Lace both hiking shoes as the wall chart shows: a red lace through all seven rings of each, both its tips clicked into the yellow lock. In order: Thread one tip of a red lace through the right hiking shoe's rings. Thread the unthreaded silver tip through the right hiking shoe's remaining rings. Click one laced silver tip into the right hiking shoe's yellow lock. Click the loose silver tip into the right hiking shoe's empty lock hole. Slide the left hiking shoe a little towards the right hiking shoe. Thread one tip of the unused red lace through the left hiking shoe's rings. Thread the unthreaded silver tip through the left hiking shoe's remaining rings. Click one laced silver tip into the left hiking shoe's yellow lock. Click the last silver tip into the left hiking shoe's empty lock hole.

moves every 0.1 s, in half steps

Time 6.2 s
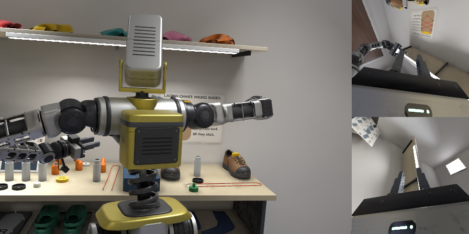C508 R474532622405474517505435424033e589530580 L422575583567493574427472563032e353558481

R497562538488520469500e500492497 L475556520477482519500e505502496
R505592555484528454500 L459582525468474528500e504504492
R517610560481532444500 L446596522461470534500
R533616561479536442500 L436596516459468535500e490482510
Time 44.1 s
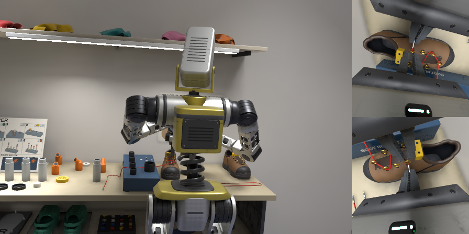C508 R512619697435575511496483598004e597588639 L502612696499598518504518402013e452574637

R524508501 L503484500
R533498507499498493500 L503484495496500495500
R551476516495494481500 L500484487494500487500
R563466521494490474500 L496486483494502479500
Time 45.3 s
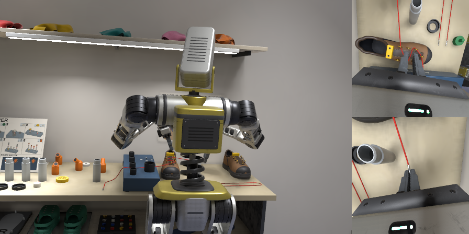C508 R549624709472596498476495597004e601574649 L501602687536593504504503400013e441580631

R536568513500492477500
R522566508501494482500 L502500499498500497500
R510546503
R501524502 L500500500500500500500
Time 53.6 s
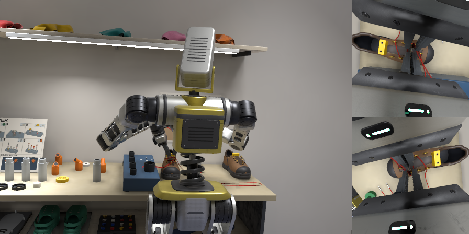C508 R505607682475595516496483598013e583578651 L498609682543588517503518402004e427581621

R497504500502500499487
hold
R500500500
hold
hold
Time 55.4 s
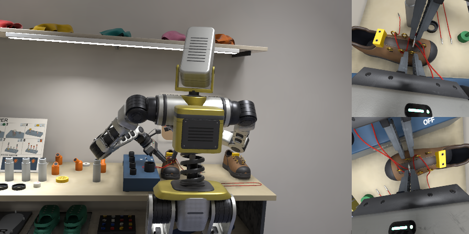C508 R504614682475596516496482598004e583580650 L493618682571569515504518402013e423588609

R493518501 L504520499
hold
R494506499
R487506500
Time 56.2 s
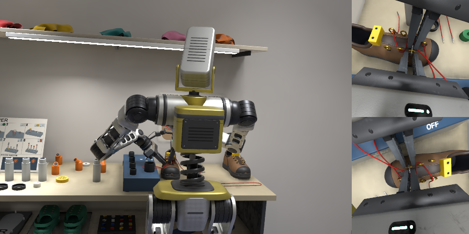C508 R500618682476596516496482598004e579581649 L493620682571568515504518402013e423589609

hold
L500500500500500500487
hold
hold
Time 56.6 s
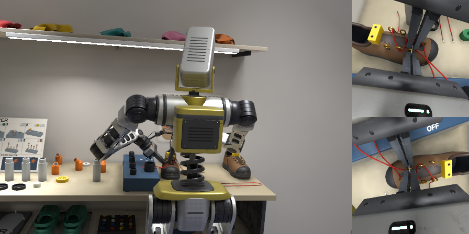C508 R499618682476596516496482598004e578582649 L493621682571569515504518402002e423589609

hold
hold
R498504501498500501500
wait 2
R500500500500500500500
hold
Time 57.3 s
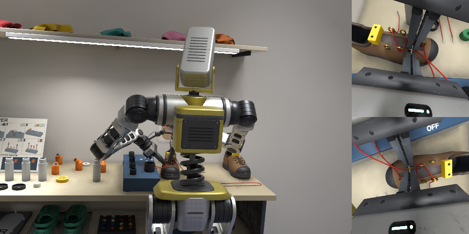C508 R499618682476596516496482598004e578581650 L493621682571569515504518402002e423589609

hold
hold
R500500500
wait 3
R500500500500500500510
R500500500500500500509
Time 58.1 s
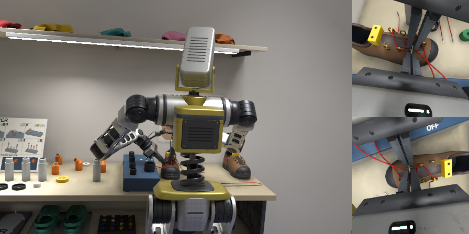C508 R499618682476596516496482598006e579581650 L493620682571569515504518402002e423589609

hold
hold
L498502501
R498496501 L490506500
R498492501 L480512501
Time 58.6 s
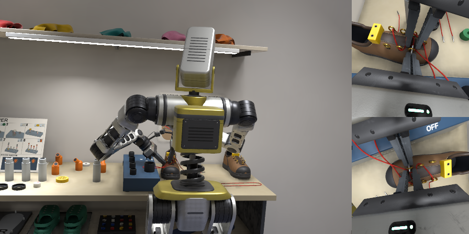C508 R499617682476596516496482598013e578581650 L492621682571568515504518402002e423589609

R497486500 L473514501
R497484500 L473512501
R497482500 L474512503
R494482499500500503500 L477508503500500503500
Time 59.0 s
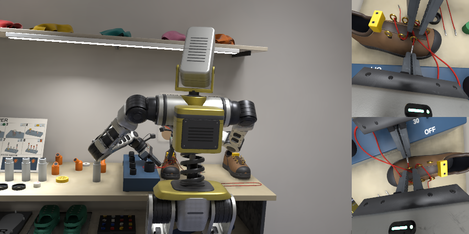C508 R498614682475596516496482598013e578580651 L486624682572568515504518402002e421589607

R490490500 L484494500498498514500
R484500502 L486484498500496528500
R481502502500500503500 L490476500501496533500
R483500501 L496472501499496531500
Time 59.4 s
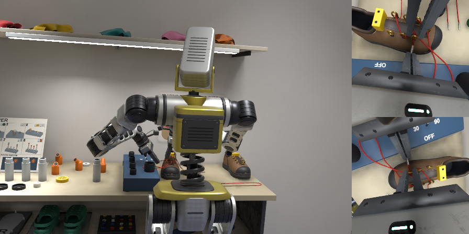C508 R495613682473595516497483598013e575580651 L484620682556581516503518402002e419585610

R483500501500500503500 L497470500499494531500
R481502502 L496472498500496528500
R481506502501502502500 L497482500498498520500
R483508501 L498492501500498510500
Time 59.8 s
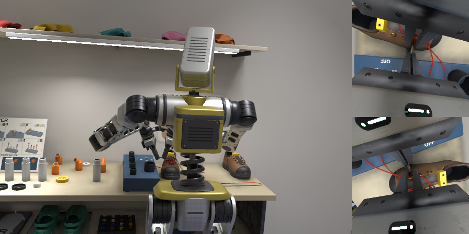C508 R491614682472595516498482598013e572580651 L483615682541590517502517402002e420580615

hold
L499500498500500500500
R500500500500500500487
hold
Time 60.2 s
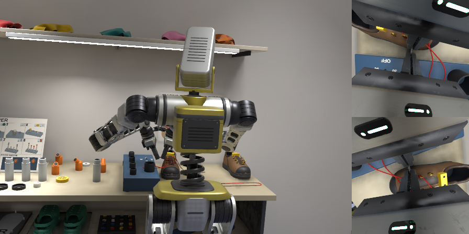C508 R490614682472595516498482598004e571580651 L483615682539590517503518402002e420580616

hold
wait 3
L500500500500500500510
hold
hold
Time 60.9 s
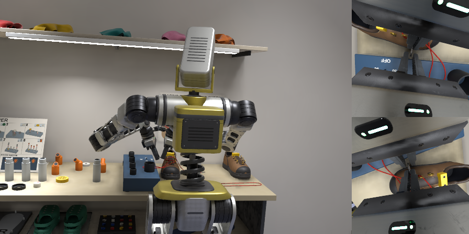C508 R490614682472595516498482598004e571580651 L483615682539590517503518402012e420580616

hold
R507498502500498503500 L505496503500500503500
R535486508500496516500 L525480508500496516500
R561480515500494528500 L543468512500494528500
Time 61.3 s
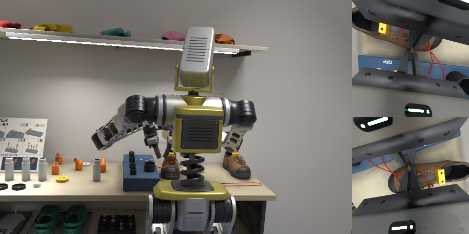C508 R495612684465592516497482598004e576581650 L486612683532593518503518402012e422579619

R568490518499494534500 L552474514496494534500
R561506518497494535500 L549490517493492533500
R556520522499494534500 L545504518491492533500
R553528522501494533500 L544512516489492532500
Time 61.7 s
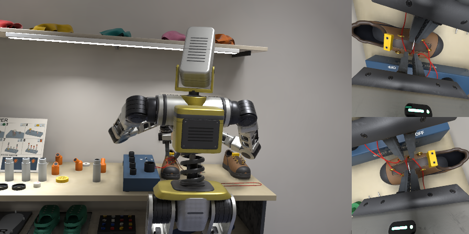C508 R508614688441580512497483598004e596586642 L497611687506599512505512401012e438574633

R545530518500496528500 L540516514491492527500
R532528515499498521500 L533518512493494521500
R512526508500498513500 L519522508497498512500
R498522501 L508524504
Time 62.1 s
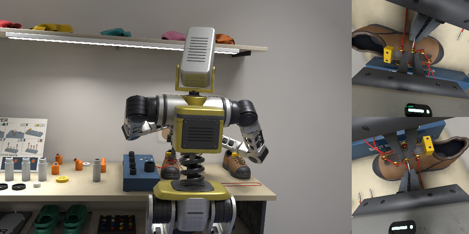C508 R514620691430571511497483598004e603589635 L503614689493599508507509401012e452571639

R494512499 L503516500
R494502499
R490496500
R483492498
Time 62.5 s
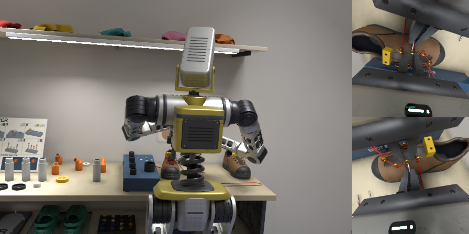C508 R512621691430571511497483598004e602589635 L503616690492599508507509401012e452571639

R480492498
R483492498
R489494499
hold
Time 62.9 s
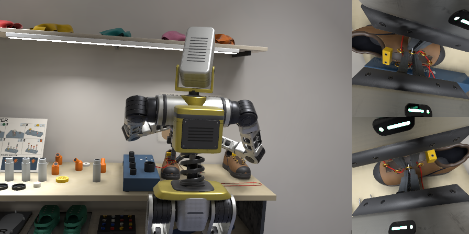C508 R509619690430571511497483598004e600589636 L503616690492599509507509401012e452571639

hold
R500500500
L502500499499500498488
hold
hold
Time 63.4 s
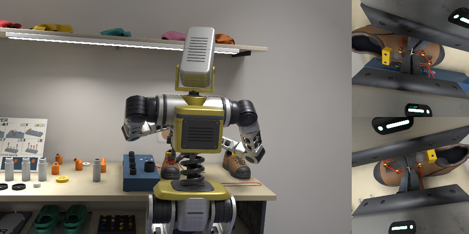C508 R509619690430571511497483598004e600589636 L503616689493599508507509401003e452571639

hold
hold
hold
hold
R500500500500500500510
R500500500500500500509
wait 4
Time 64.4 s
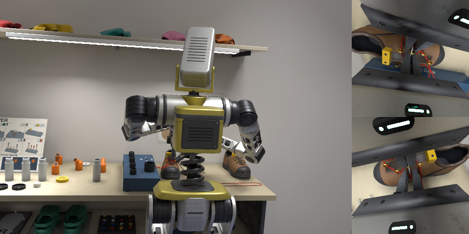C508 R509619690430571511497483598013e600589636 L503616689493599508507508401003e452571639

R500498500 L500500500503500500500
R500494500 L490496497507502499500
R501488502 L479490496511504501500
R500484500 L472488497511504504500
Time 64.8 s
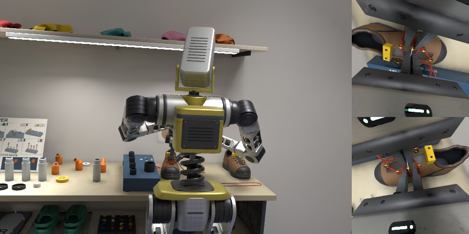C508 R509617690430571511497483598013e600589637 L500615689493599515504515401004e449572638

R500482500 L473486498507502505500
R500482500 L475484497503500507500
R494482499500500497500 L476484499
R484486500500502487500 L484490500501502492500
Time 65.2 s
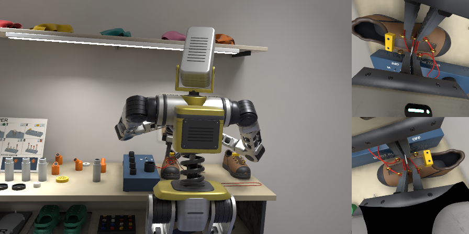C508 R508613690432572511497482598013e600588638 L495612688490598517503518402004e444571637

R476490499499504480500 L493494503500504477500
R473490498500504477500 L497496502499506470500
R476492499501502479500 L497494502500506472500
R479498499500502484500 L498496501502502480500
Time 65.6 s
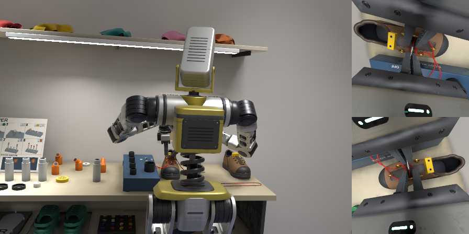C508 R502611690445582513497482598013e593584644 L494610689510598518503517402004e437573633

R480502498501502492500 L501500502501502489500
R489502499500500497500
L498500501
hold
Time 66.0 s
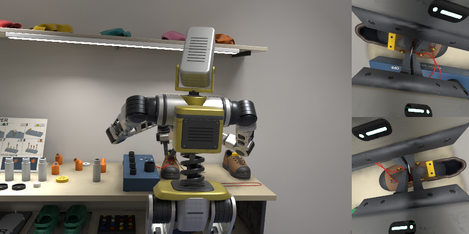C508 R500612690447584513497483598013e589584646 L494610689514597518503518402004e435574632

R500500500500500500487
hold
hold
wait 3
L500500500500500500510
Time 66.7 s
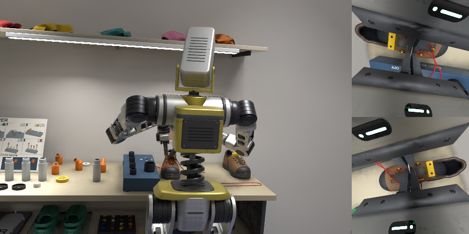C508 R500612690447584513497483598004e589584646 L494610689514597518503518402004e435574632

L500500500500500500509
hold
hold
R501500502500500497500 L498500501499500496500
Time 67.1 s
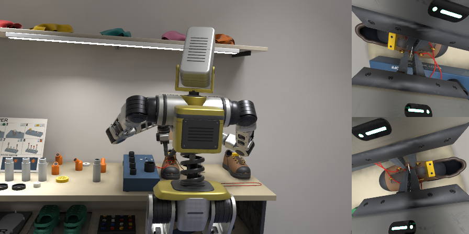C508 R500612690447584513497483598004e589584646 L494610689514597518503518402013e435574632

R505500506500504484500 L496504508499502483500
R506498511501506469500 L494510515500506472500
R505498516501506463500 L492510516501506463500
R508498517500506462500 L492508516501506463500
